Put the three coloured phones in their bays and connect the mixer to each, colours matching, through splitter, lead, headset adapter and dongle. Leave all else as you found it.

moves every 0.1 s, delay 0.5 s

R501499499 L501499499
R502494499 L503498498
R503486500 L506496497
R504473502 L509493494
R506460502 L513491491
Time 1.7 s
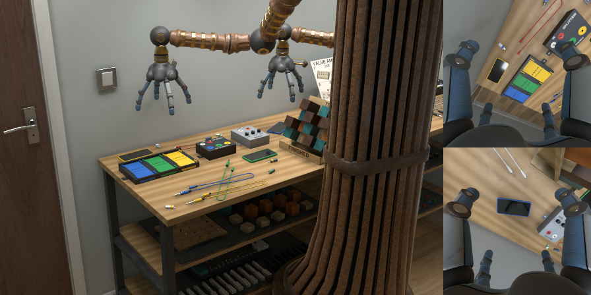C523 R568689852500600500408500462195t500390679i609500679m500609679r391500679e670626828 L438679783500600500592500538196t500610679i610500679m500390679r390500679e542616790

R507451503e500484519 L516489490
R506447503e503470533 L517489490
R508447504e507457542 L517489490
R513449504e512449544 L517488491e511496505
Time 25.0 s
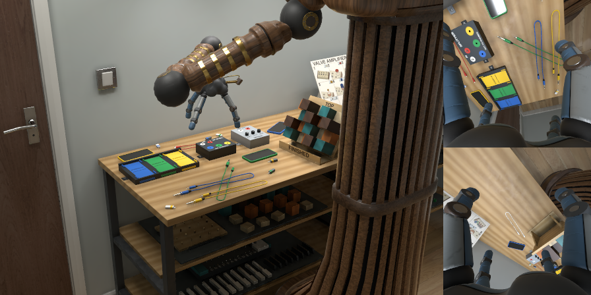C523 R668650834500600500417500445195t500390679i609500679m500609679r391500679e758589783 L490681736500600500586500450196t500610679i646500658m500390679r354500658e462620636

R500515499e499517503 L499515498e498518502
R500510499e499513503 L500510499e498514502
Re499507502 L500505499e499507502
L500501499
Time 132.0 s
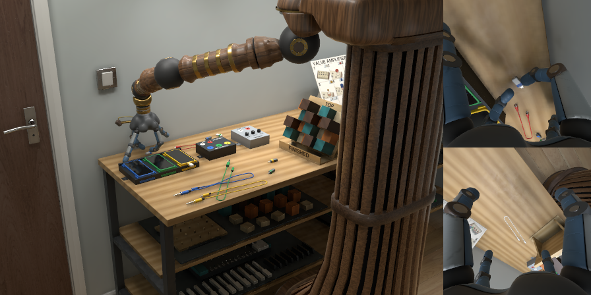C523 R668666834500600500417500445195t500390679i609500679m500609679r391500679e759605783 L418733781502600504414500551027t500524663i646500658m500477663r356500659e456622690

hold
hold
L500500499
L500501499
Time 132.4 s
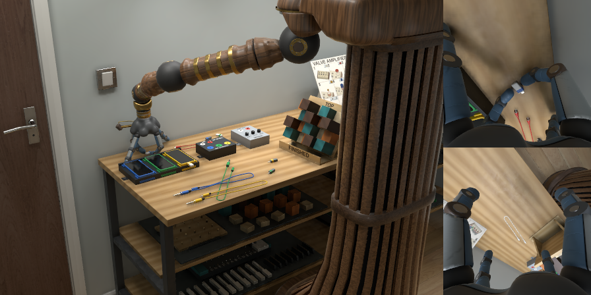C523 R668666834500600500417500445195t500390679i609500679m500609679r391500679e759605783 L418737781502600504414500551027t500523663i646500657m500477663r356500659e457625691

Lt500495500i500501500m500504500r498500498
hold
L500502499m500504501
Lt500496501m500504501
Lt500496501i499500500m500504501
Lt500496501m500504501
Lt500501500m499500500
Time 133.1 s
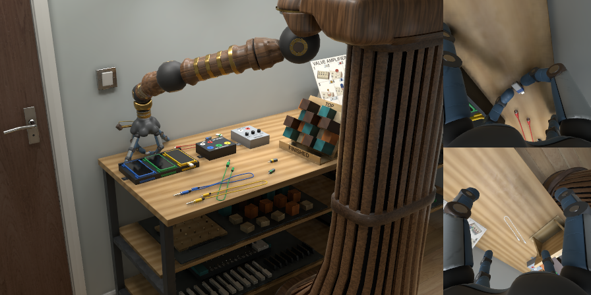C523 R668666834500600500417500445195t500390679i609500679m500609679r391500679e759605783 L418737781502600504414500551026t500522662i646500657m500477662r356500660e457625692

Lt500491493i499500501m500514489r499500499
Lt500482484i496500503m500527475r502500502
Lt500476478i492500506m501534465r506500505
Li489500509r508500506
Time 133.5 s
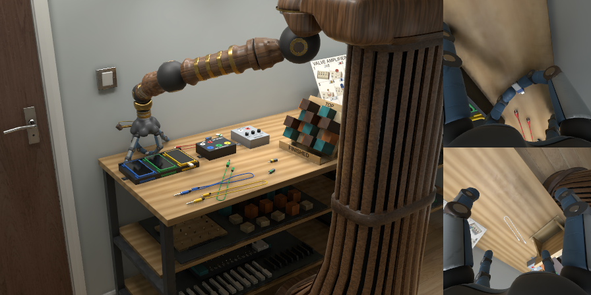C523 R668666834500600500417500445195t500390679i609500679m500609679r391500679e759605783 L418737781502600504414500551014t500516663i646500657m500483662r357500660e457625692

L502501499t500477479i489500509r508500506
Li489500508r507500505
L502503500i490500508m502534466r507500505
hold
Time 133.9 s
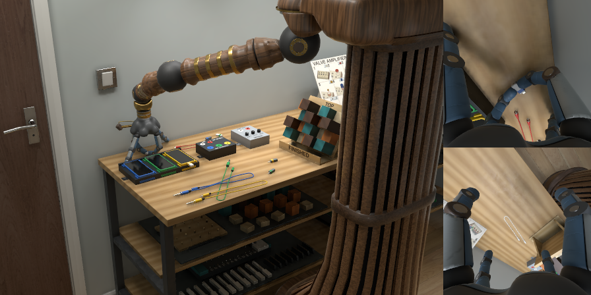C523 R668666834500600500417500445195t500390679i609500679m500609679r391500679e759605783 L418737781501600503414500551009t500514661i644500659m499485661r359500662e458625692

Lt500477478i492500506
Li491500507r504500503
hold
hold
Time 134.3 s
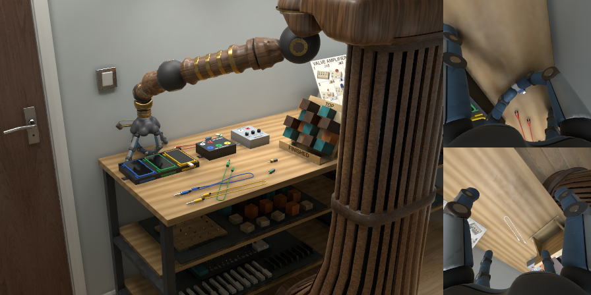C523 R668666834500600500417500445195t500390679i609500679m500609679r391500679e759605783 L418737781501600502414500551009t500513662i640500663m499485661r366500667e457625692

L501502499t500479480i489500508m502532469
L501500499t500480482m502530472
L502496499501500499500t500481483m502529474
L502491499t500482484i492500506m502528475
L501484496501500500500i492500505m502527476
L501478491t500483485i492500505
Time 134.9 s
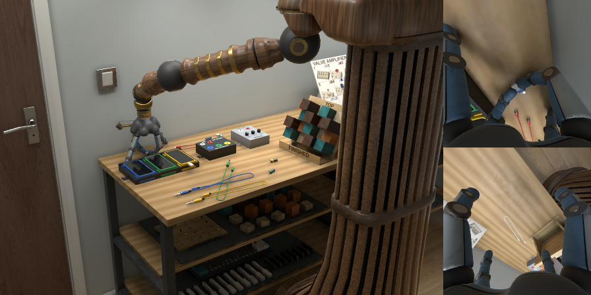C523 R668666834500600500417500445195t500390679i609500679m500609679r391500679e759605783 L418737781501600503414500551009t500513662i641500662m499485661r368500669e457625692

L504475481501499500500m502526477
L506477470501496499500i493500504e489484466
L508482458501491499500t500484486e490484456
L510488449500484499500i499495500m503526478
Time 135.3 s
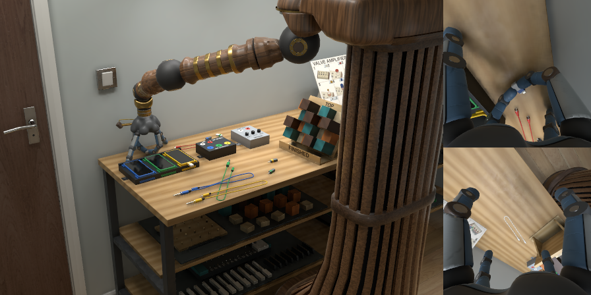C523 R668666834500600500417500445195t500390679i609500679m500609679r391500679e759605783 L418735781501600502414500551009t500513662i633500668m499485662r371500671e457624691

L511493446501478500500
L511498445502475500500i498500501e501497445
L511501445502473499500i497500501m502525478e505498445
L511501444502473499500e509500445
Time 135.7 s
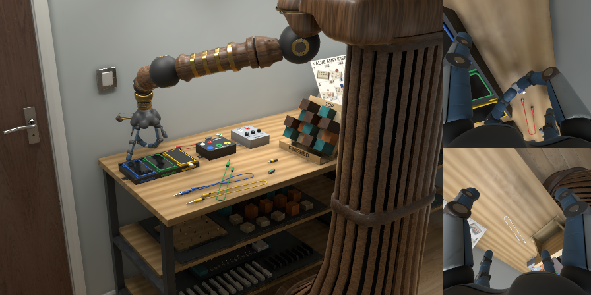C523 R668666834500600500417500445195t500390679i609500679m500609679r391500679e759606783 L419725774500600504413498550009t500513662i620505675m499485662r371500671e452617679

L511500445502473499500e513501445
L511500445502473498500i498500501e516502447
L512501446503473498500e520503446
L511501448503474499500e522504450
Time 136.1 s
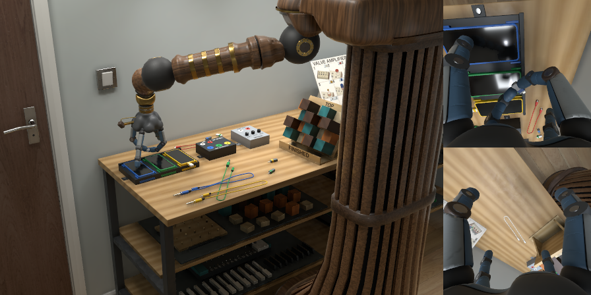C523 R668666834500600500417500445195t500390679i609500679m500609679r391500679e759606783 L424721751498600506402497521009t500514662i619500676m499485662r371500671e451613653

L509503456502479499500
L506506468501484499500
L503510483500490499500
L500512494500496500500
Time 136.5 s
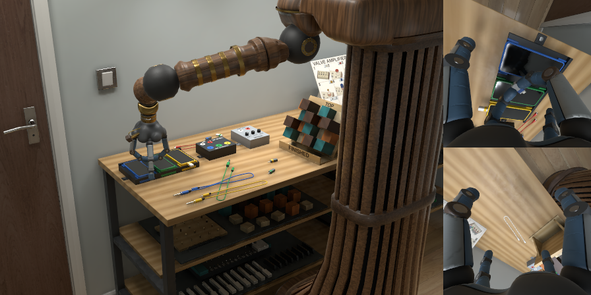C523 R668666834500600500417500445195t500390679i609500679m500609679r391500679e759605783 L428722727496600509402498478009t500513662i616500677m499485662r371500671e456613627

L499510500
L499507501
hold
L501500499500500500500
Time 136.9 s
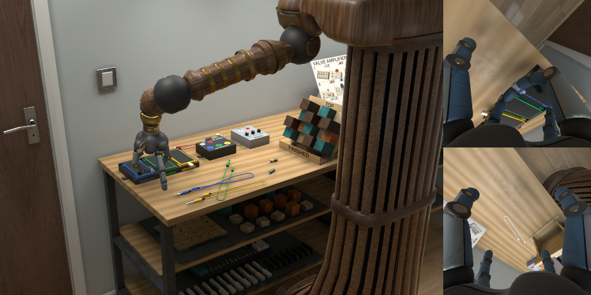C523 R668666834500600500417500445195t500390679i609500679m500609679r391500679e758606783 L432723708493599511415500447009t500513662i615500677m499485662r371500671e466615607

hold
hold
L500501500t499485487m503523480
L500503501t499489491i499500500m503518486r501500500
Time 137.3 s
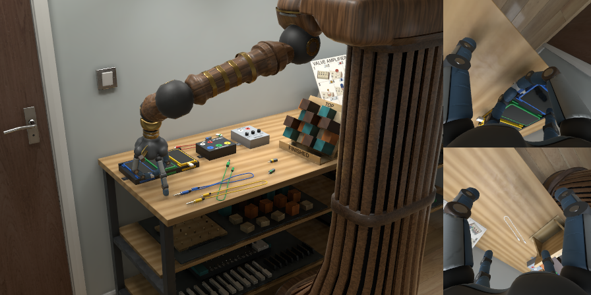C523 R668666834500600500417500445195t500390679i609500679m500609679r391500679e758606783 L431728707493599511417500444009t500513662i615500677m499485662r371500671e467618607

L500505501t499492494i498500501m503513491
L500505500t499495496i499500500m503509494
L500504500t499496497m503507495
L500505500t500497497m503505496r495500497
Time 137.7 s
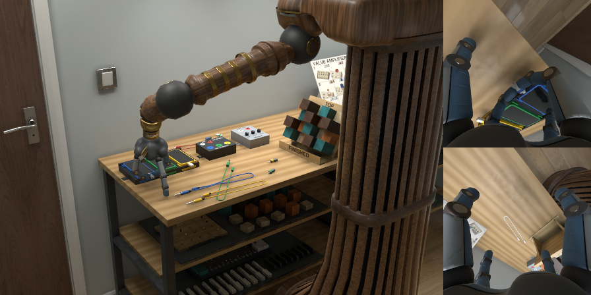C523 R668666834500600500417500445195t500390679i609500679m500609679r391500679e758606783 L431728707493599511417500444009t500513662i615500677m499485662r371500671e467619607

L499506500t499497498i500500501m502504497
L499507500t500498498i502500500m501504498r494500496
L500506500i504500498m500503498r495500496
Lt499498499i506500497m499503499r495500496
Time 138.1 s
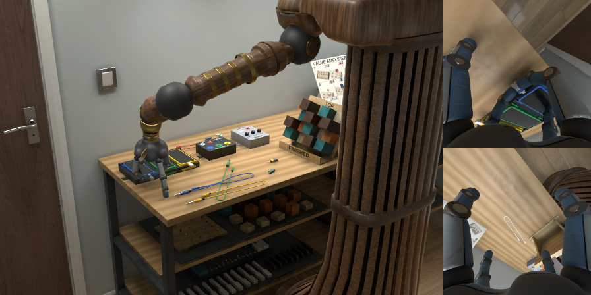C523 R668666834500600500417500445195t500390679i609500679m500609679r391500679e758606783 L431730707493599511417500444010t500514662i615500678m500485662r376500674e466620608

Li508500496r493500495
L501505499i508500496m499502498r492500495
Lt500499499i507500496r492500494
Li506500496r494500495
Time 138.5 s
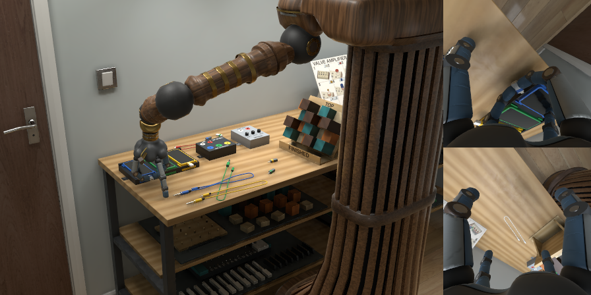C523 R668666834500600500417500445195t500390679i609500679m500609679r391500679e758606783 L431730708494599510417500444011t500515662i617500677m502484662r373500672e466620610

Li505500497
Lm500502499r501500501
Li502500498r503500502
Li501500499
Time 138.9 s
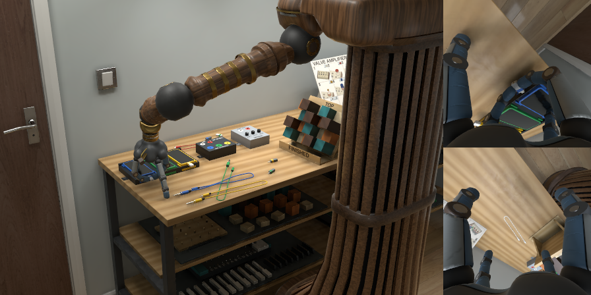C523 R668666834500600500417500445195t500390679i609500679m500609679r391500679e758606783 L431731708493599510417500444012t500515663i625500673m501484663r369500670e466621609

Li502500499r501500500
L501500499501499500500r501500500
L500499500500493500500
L498498502500488501500
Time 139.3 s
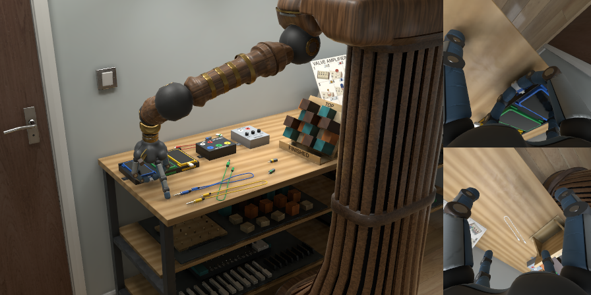C523 R668666834500600500417500445195t500390679i609500679m500609679r391500679e758606783 L431732708494599510417500444012t500515662i632500669m501484662r364500665e466621610

L498498503500492501500
L498499502
L499499501
hold
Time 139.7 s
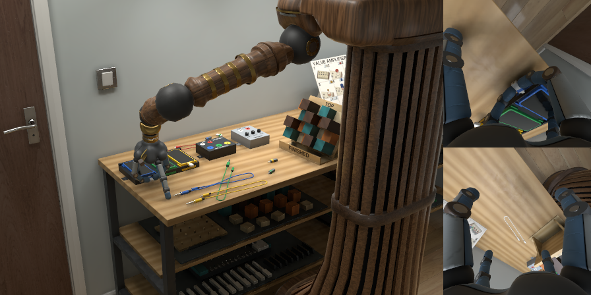C523 R668666834500600500417500445195t500390679i609500679m500609679r391500679e758606783 L431732708494599511417501444012t500515662i634500667m501484662r366500666e466621609

hold
hold
hold
hold
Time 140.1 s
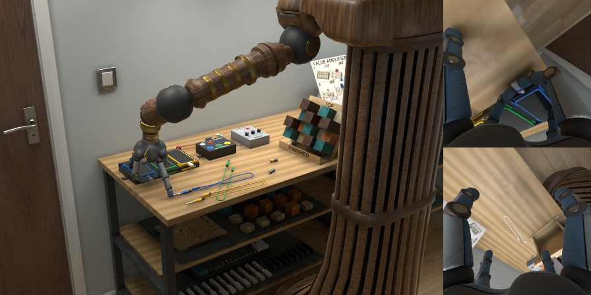C523 R668666834500600500417500445195t500390679i609500679m500609679r391500679e758606783 L430731709492599510424500435012t500515662i634500667m501484662r367500667e466623610

hold
L500499500
L500499501
L500499502
L499499501
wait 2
Lm498502499
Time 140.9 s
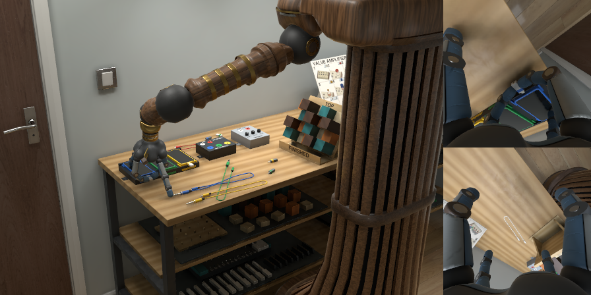C523 R668666834500600500417500445195t500390679i609500679m500609679r391500679e758606783 L429731709492599510424500435012t500515662i634500667m501484662r367500667e466622610

hold
hold
hold
hold
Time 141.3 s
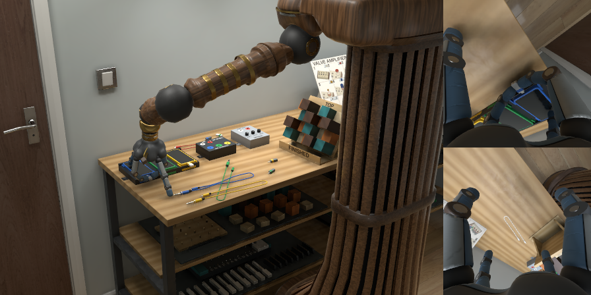C523 R668666834500600500417500445195t500390679i609500679m500609679r391500679e758606783 L429731710492599510424500435012t500515662i634500667m501484662r367500667e466622611

hold
L501499499
L502498498
L502499497
